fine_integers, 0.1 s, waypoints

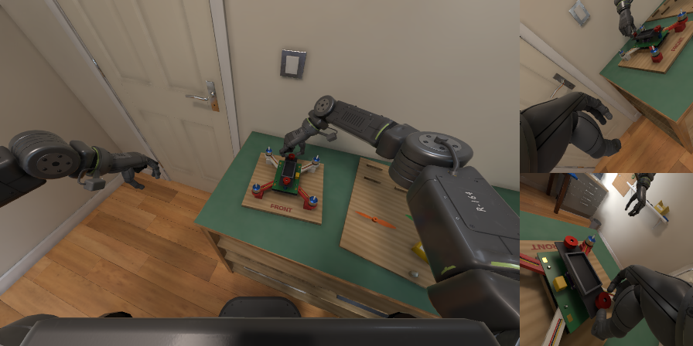R 602 -117 97, 0 1 -100, -17 99 1, 19, tips 14 17 90, 14 61 92, 5 36 62, -8 33 55, -18 33 50. L 430 318 172, 0 0 -100, -87 50 0, 32, tips 13 -17 104, 20 -62 105, 5 -62 105, -8 -34 55, -18 -32 50. Base. Head 0 50. Camera 132 2 561, 64 0 -77, 0 -100 0
60217,-11702,9658,2712,-31298,-108,1868,1351,1742,9049,1369,6099,9188,541,3641,6196,-809,3328,5493,-1821,3261,4962,42966,31762,17173,-15750,27146,-9,3237,1280,-1670,10415,2029,-6152,10519,487,-6183,10491,-847,-3373,5546,-1805,-3246,5005,0,0,0,16,8709

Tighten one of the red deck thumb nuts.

60195,-11649,9772,3042,-31258,-85,1886,1387,1728,9060,1361,6097,9190,543,3648,6137,-805,3322,5483,-1808,3260,4947,42849,31744,17236,-15621,27271,6,3184,1291,-1651,10416,2030,-6112,10515,484,-6187,10488,-854,-3410,5467,-1803,-3235,4937,-5,2,2,-43,8702
